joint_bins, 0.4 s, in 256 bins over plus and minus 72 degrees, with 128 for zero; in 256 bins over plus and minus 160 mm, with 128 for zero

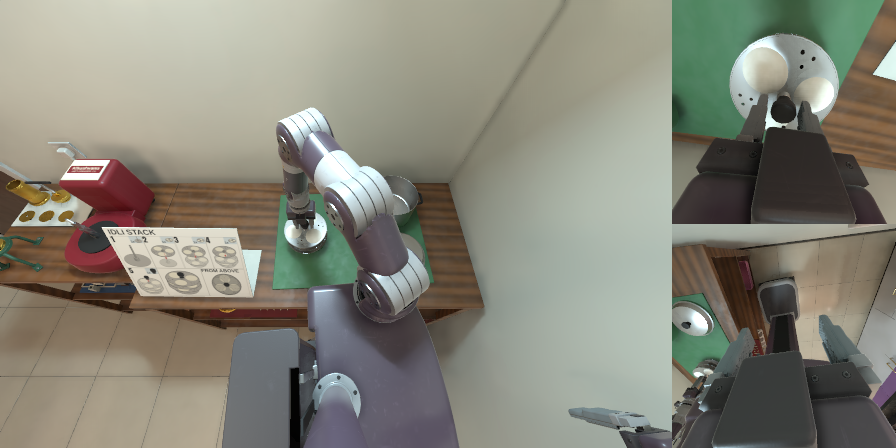R joints -19 -10 26 109 0 55 19, 335 -95 434, 0 0 -100, 0 -100 0, 94. L joints 120 47 26 92 0 15 146, -133 521 133, 0 0 -100, -100 5 0, 44. Torso joints 862. Base. Head 85 60. Camera -55 68 920, 4 49 -87, 100 -9 0

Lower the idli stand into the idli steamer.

128 128 128 128 128 128 128 255 128 128 128 128 128 128 153 120 128 128 128 128 128 128
